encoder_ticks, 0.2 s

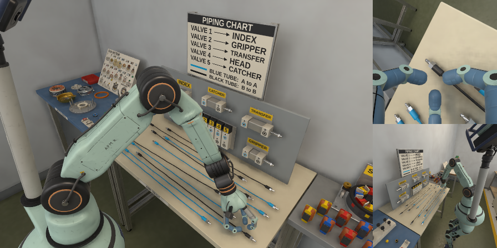R joints 30 35 113 -78 28 -47, 376 -373 38, 0 -58 -82, 0 82 -58, 24, tips 0 -20 133, 17 10 133, -17 10 133. Torso joints 288. Base. Camera -125 -561 799, 61 58 -55, 69 -72 0
2385,2451,3338,1163,2362,1514,24,0,-20,133,17,10,133,-17,10,133,288,0,0,2048

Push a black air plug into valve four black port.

2399,2485,3319,1121,2352,1547,24,0,-20,132,18,10,132,-18,10,132,289,0,0,2048
